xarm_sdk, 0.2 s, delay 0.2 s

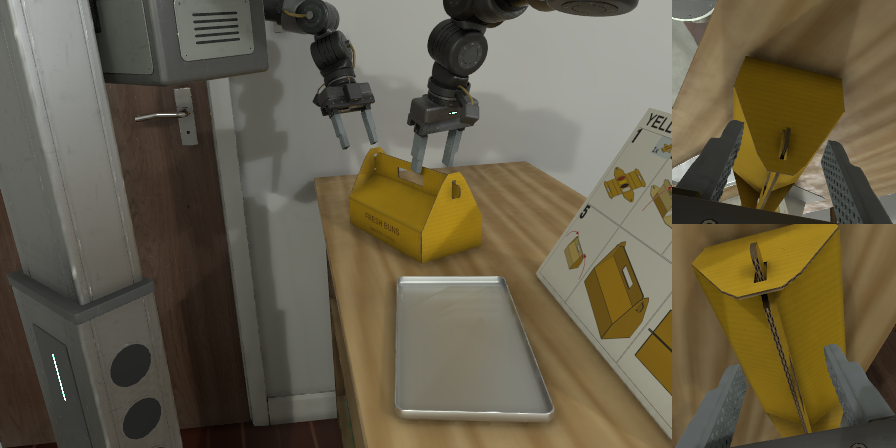R 431 -258 161, 11 28 -96, -93 36 0, 60. L 513 -26 161, -18 -47 -86, 93 -36 0, 60. Base. Camera -428 -773 422, 70 62 -35, 64 -76 -5
right.set_servo_cartesian([431.0, -258.1, 160.5, -179.8, 17.2, -111.2])
right.set_gripper_position(463)
left.set_servo_cartesian([513.3, -26.5, 160.6, -179.8, 30.2, 68.9])
left.set_gripper_position(463)
base.move(0.0, 0.0, 0.0)

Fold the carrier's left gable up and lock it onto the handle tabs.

right.set_servo_cartesian([421.6, -280.6, 229.3, -179.9, 17.2, -111.2])
left.set_servo_cartesian([499.0, 0.9, 220.3, -179.9, 30.2, 68.9])
